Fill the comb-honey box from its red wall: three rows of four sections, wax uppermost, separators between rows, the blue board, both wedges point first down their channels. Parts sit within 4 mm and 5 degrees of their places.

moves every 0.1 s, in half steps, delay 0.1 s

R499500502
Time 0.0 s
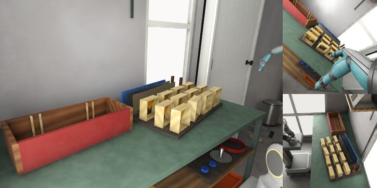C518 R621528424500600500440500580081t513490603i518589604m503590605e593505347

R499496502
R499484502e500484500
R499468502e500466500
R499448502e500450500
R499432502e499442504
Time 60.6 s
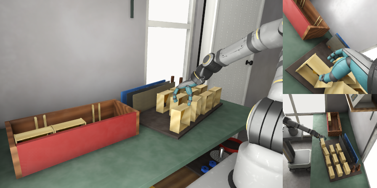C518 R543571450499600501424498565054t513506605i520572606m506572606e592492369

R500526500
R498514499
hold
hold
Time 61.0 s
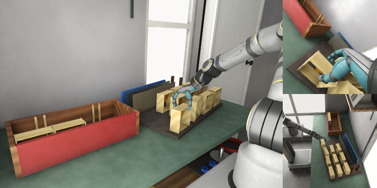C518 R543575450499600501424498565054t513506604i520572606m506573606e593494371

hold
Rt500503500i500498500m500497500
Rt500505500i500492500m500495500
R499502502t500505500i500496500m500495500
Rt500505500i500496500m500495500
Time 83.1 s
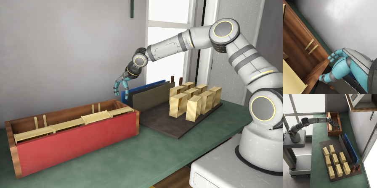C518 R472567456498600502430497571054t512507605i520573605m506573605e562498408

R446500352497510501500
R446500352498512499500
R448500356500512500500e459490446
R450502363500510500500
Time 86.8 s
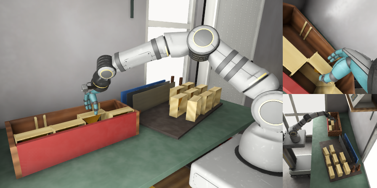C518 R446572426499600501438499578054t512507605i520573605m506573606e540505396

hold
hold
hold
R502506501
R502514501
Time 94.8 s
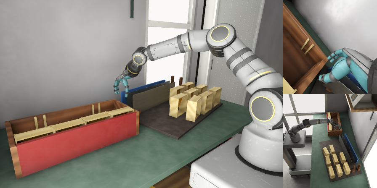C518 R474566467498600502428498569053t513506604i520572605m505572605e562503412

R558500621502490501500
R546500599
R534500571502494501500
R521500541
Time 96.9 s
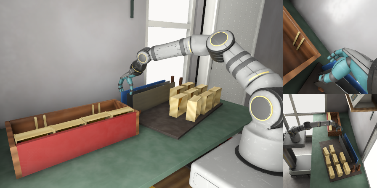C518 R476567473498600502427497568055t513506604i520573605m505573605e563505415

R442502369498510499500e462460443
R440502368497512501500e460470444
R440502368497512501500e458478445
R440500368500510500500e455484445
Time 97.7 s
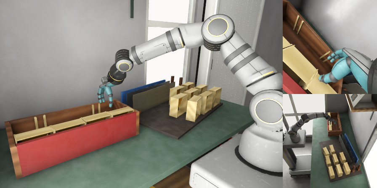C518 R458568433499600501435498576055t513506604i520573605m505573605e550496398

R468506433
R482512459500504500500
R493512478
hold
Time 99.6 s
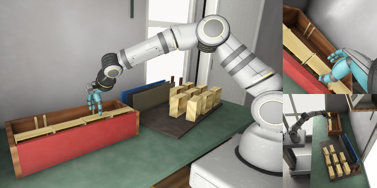C518 R452569420499600501438499578055t513506604i520573605m505573605e545497393

R502526501
R502534501
R502534501
R502524501
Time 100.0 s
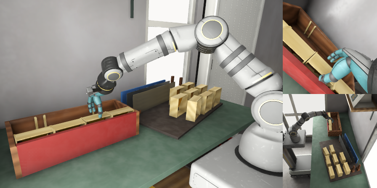C518 R452573420499600501438499578055t513506604i520573605m505573605e544498393

hold
hold
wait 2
Rt500506500i500495500m500495500
hold
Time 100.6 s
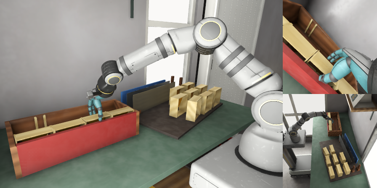C518 R452575420499600501438499578055t513506604i520573605m505573605e543499393

Ri500495500m500495500
R501502503t500505500i500495500m500495500
Rt500504500i500495500m500495500
Rt500504500
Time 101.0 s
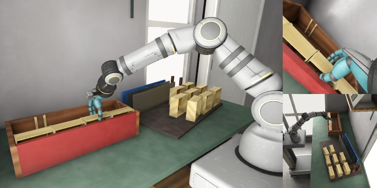C518 R452575420499600501438499578044t513510604i520567605m505567605e543499393

Rt500505500
Rt500504500
Rt500507499i499497499m500497499
hold
Rt500508499i499496499m500496499
Ri500497500
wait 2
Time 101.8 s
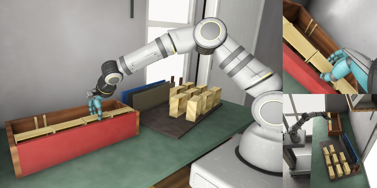C518 R452575419499600501438499578039t513512604i520563605m505563605e543499393

R502500501
hold
R504498501
R506498499
R507500497
hold
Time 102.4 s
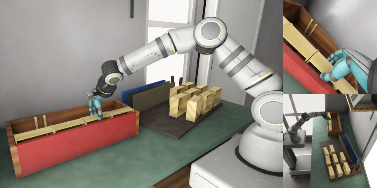C518 R452575419499600501438499578038t513512604i520563605m505563605e543499393

hold
hold
hold
Rt500503500i500498500m500498500
Rt500499500i500499500m500499500
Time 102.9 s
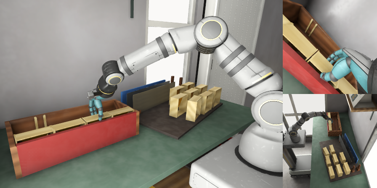C518 R452575419499600501438499579038t513512604i520563605m505563605e544498392

Ri500501500m500501500
Rt500498500i500502500m500502500
Rt500498500i500503500m500502500
Rt500496500i500503500m500503500
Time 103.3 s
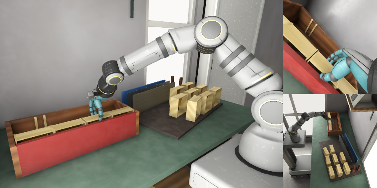C518 R452575419499600501438499578041t513511604i520565606m505565606e544498392

Rt500493500i500506500m500506500
Rt500493500
Rt500494500
Rt500495501
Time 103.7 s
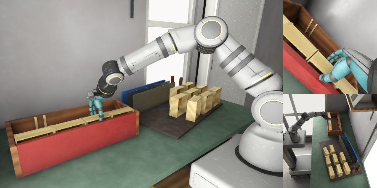C518 R452575419499600501438499578051t513507604i520570606m505570606e544498392

hold
Rt500498500
Rt500500499
Rt500501500
R500500500t500502500
Rt500503500
hold
R502498501t501503500
R502494501t501503500
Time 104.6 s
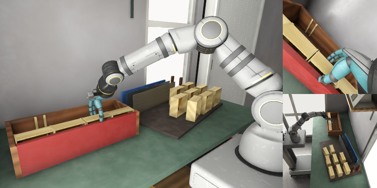C518 R452575419499600501438499578055t512504604i520571606m505571606e543498392

R502484501t501503500
R502472501
R502460504
R504452508t500501500
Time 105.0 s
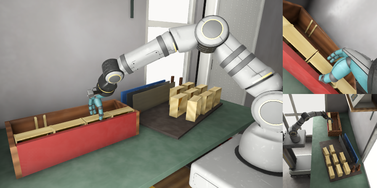C518 R452573419499600501438499578052t513506604i520571606m505571606e544498392

R510456521
R519466540500498500500
R530480566500496500500e531492529
R543490594500492500500
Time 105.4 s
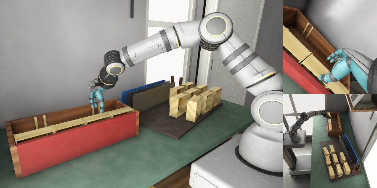C518 R454567422499600501438499578052t513507604i520571606m505571606e546496392

R552496615499490502500
R560498630502490501500
R564498637501490503500
R564498640502490501500
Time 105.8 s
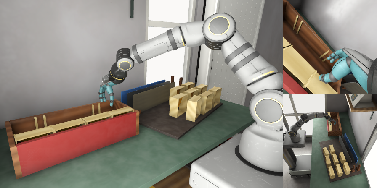C518 R461566438499600501434498575052t513507604i520571606m505571606e552495399

R566500641502488501500
R566500641502488501500
R566500641502488501500
R566500641502488501500e543558568
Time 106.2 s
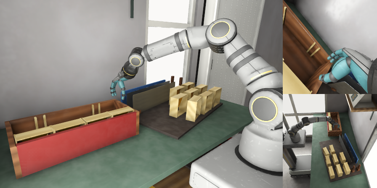C518 R471567459498600501430498571052t513507604i520571606m505571606e559498407

R563500639502490501500
R563500635502490501500
R556498620501492503500
R546500599502492501500
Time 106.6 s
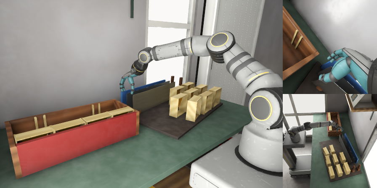C518 R480567480498600502426497567052t513507604i520571606m505571606e564507417

R534500571
hold
R511500519500498500500
hold
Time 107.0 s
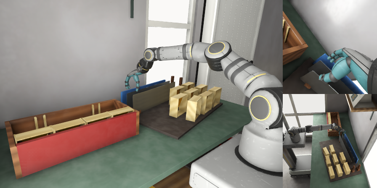C518 R485567491497600502424496565052t513507604i520571606m505571606e565515421

hold
hold
hold
R500498500 B500497500
B501486500
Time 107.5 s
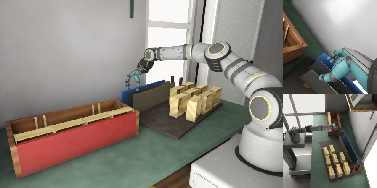C518 R485567491497600502424497565052t513507604i520571606m505571606e565516422

B502471500
B503456499
B504445499
B504439499
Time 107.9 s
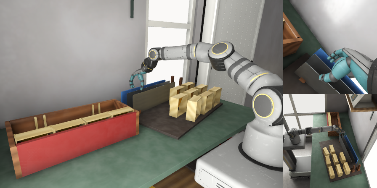C518 R492567498498600502424497565052t513507604i520571606m505571606e573516429

B504438499
B504441499
B504448499
B503459499
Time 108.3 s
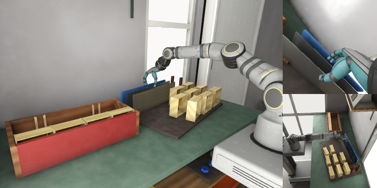C518 R512567515497600502424497565052t513507604i520571606m505571606e591516445

B502473499
hold
hold
hold
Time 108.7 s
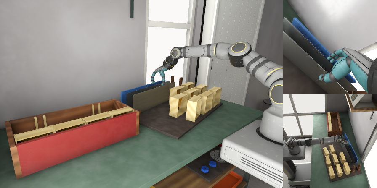C518 R521567524497600502424497565052t513507604i520571606m505571606e600516454

hold
hold
hold
hold
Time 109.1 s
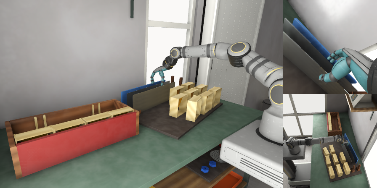C518 R520567523497600502424497565052t513507604i520571606m505571606e600516453

R500508500t500504500i500497500m500496500
R499516502t500510500i500492500m500491500
R499522502t500513500i500488500m500488500
R499522502t500511500i500488500m500489500
R500518500t500503499i500498499m500498499
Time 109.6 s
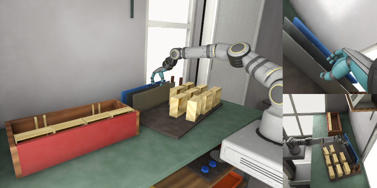C518 R520568523497600502424497565036t513515604i520564606m505563606e600517453

R500516500t500499500i500498500m500498500
R500514500t499500500
R500514500t500504499i499495499m500496499
R500514500t500501501i500498500m500498500
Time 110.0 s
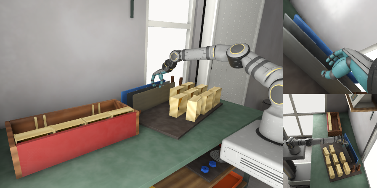C518 R520571523497600502424497565028t513518604i520559606m505559605e600518454

R500514500t500501500i500499500m500499500
R502514501t500506499i500497499m500497499
R502512501t500501500i500499500m500499500
Rt500506499i500497499m500497499
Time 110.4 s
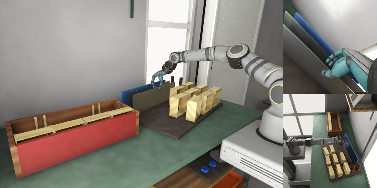C518 R520573523497600502424497565022t513521604i520556605m505556605e600518454

Rt500499501i500502501m500502501
R500502500
hold
hold
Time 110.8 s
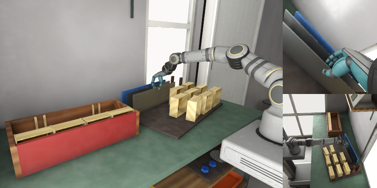C518 R520574523497600502424497565020t513523604i520556605m505556605e600519454

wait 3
Rt500506500i500494500m500495500
hold
Rt500506500i500494500m500494500
Rt500505500i500494500m500494500
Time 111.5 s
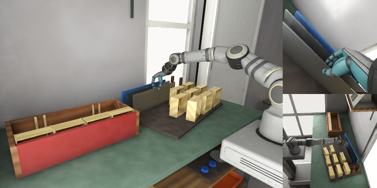C518 R520575523497600502424497565013t513527605i520552606m505553606e600519454

Rt500505500i500494500m500494500
Rt500505500i500493500m500494500
Rt500505500i500494500m500494500
Ri500497499m500499499
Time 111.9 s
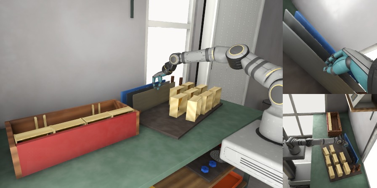C518 R520575523497600502424497565002t513532605i520546606m505546606e600519454

Rt500507497i499496498m500497498
Rt501513495i498495498m500495497
R508498496t502517493i498494497m499494497
R516498487t502516493
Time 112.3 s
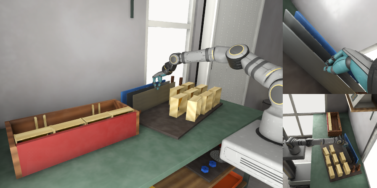C518 R520575523497600502424497565000t513533605i520542606m506543605e600519454

R526498479t502518493i499493497m499494497
R532498474500502500500t502517493
R535498470
R540500466500504500500
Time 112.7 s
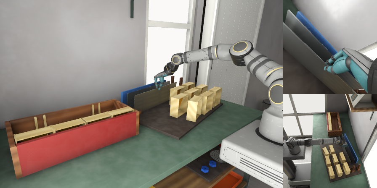C518 R523574521497600502424496565000t513534604i521543606m505544605e603515454

R541498468
R539498468
R540498469498502499500
R539498468498504499500
